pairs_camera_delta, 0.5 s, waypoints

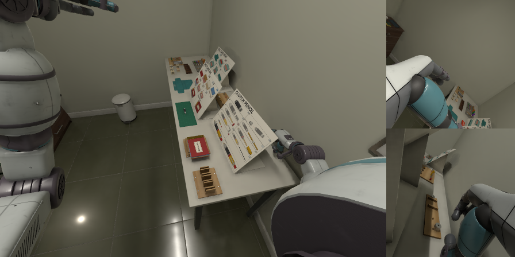R 471 87 863, 4 38 93, 0 -93 38, 18, tips 24 31 134, 25 85 135, 9 54 92. L -277 -356 424, 59 -33 74, 79 41 -45, 119, tips 21 14 152, 30 -130 154, 6 -130 154. Base. Head -22 46. Camera 749, 0 -69 -72

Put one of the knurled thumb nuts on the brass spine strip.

R: position x=+2 y=+9 z=+12 rotation rx=-2.5 ry=+0.3 rz=+0.4 grip=+1 thumb thumb_x=+0 thumb_y=-1 thumb_z=+0 index index_x=+0 index_y=+0 index_z=+0 middle middle_x=+0 middle_y=+0 middle_z=+0 | L: position x=+0 y=+0 z=+0 | base forward=+0 left=+0 turn_left=+0.0 | head pan=-0.1 tilt=+0.0
